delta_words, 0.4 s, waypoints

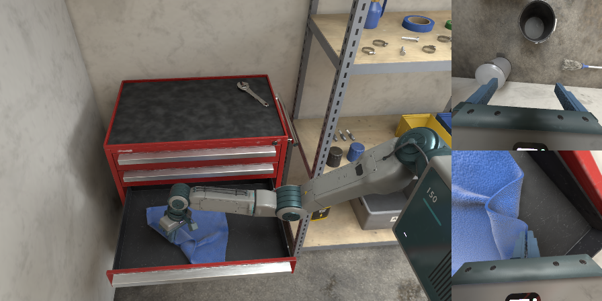R -197 1060 688, -21 97 -12, -65 -23 -73, 3. L -116 908 89, 0 100 0, 8 0 -100, 110. Camera 1779, 0 68 74, 100 0 0

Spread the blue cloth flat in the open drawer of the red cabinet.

R left 43 down 11 near 46 tipnear 8 cw 2 tipleft 13 close 1 L right 0 tipaway 0
